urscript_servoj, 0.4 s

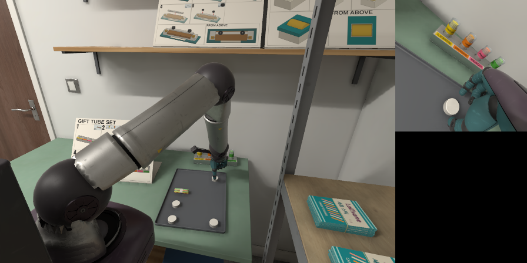R joints 38 65 23 85 30 2 -68, 640 -167 45, 1 0 -100, 100 8 1, 27, tips 15 18 125, 15 76 125, 6 43 74, -10 40 66, -21 39 60. Torso joints 782. Base. Camera -158 -270 612, 89 21 -40, 23 -97 1
servoj([0.6657, 1.1268, 0.4054, 1.4756, 0.5294, 0.0372, -1.1892])
rq_move(183)
set_thumb([0.015, 0.018, 0.125])
set_index([0.015, 0.076, 0.125])
set_middle([0.006, 0.043, 0.074])
set_ring([-0.010, 0.040, 0.066])
set_little([-0.021, 0.039, 0.060])
set_torso([0.782])
set_base([0.000, 0.000, 0.0000])

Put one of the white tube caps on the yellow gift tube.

servoj([0.6625, 1.1649, 0.4084, 1.4447, 0.5219, 0.0316, -1.1943])
rq_move(184)
set_ring([-0.010, 0.041, 0.065])
set_little([-0.022, 0.039, 0.059])
set_base([0.000, 0.000, -0.0001])
